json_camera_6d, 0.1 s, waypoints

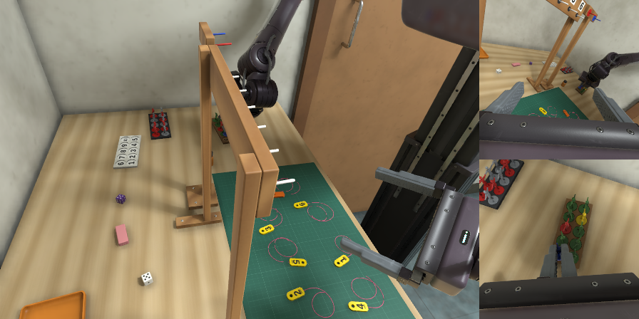R -34 -98 875, -40 28 87, 77 -42 49, 6. L 179 69 407, -77 -31 55, 55 -76 34, 110. Base. Camera 540, 6 -77 -64
{"right": {"position": [-0.034, -0.098, 0.875], "rotation": [-0.501, -0.864, 0.048, 0.766, -0.417, 0.489], "gripper": 0.006}, "left": {"position": [0.179, 0.069, 0.407], "rotation": [-0.315, -0.567, -0.761, 0.548, -0.763, 0.342], "gripper": 0.110}, "base": [0.000, 0.000, 0.000]}

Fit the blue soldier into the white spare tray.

{"right": {"position": [-0.047, -0.115, 0.854], "rotation": [-0.494, -0.868, 0.053, 0.772, -0.410, 0.486], "gripper": 0.004}, "left": {"position": [0.179, 0.069, 0.407], "rotation": [-0.315, -0.568, -0.761, 0.548, -0.763, 0.342], "gripper": 0.110}, "base": [0.000, 0.000, 0.000]}
